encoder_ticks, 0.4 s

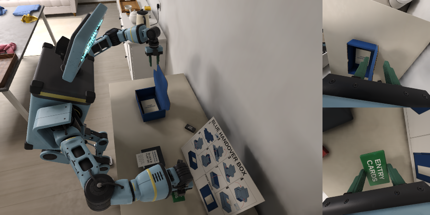R joints 120 72 -102 79 92 -80 102, 504 -552 76, 0 -1 -100, 100 -9 0, 57. L joints 123 41 -77 80 99 -101 -45, 577 247 247, -2 -18 -98, 100 5 -3, 40. Torso joints 387. Base. Camera 335 -793 997, 19 63 -75, 97 -25 3
3415,2864,887,2950,3096,1139,3213,57,3443,2516,1173,2962,3179,904,1535,40,387,0,0,2048

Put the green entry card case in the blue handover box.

3457,2852,933,3078,3090,1052,3342,51,3443,2516,1173,2962,3179,904,1535,40,387,0,0,2048
